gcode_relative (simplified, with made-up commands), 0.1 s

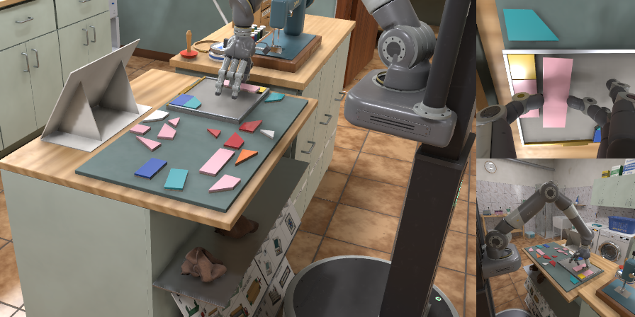R 619 -123 60, -1 5 -100, -7 100 5, 38, tips 0 -32 158, 30 100 174, 0 30 161, -30 100 174. Base. Camera -215 1496 756, 40 -78 -48, -88 -48 5

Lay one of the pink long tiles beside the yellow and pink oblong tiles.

G91 G1 X0.0 Y-1.1 Z-0.8 A0.0 B0.0 C0.0 S22.7
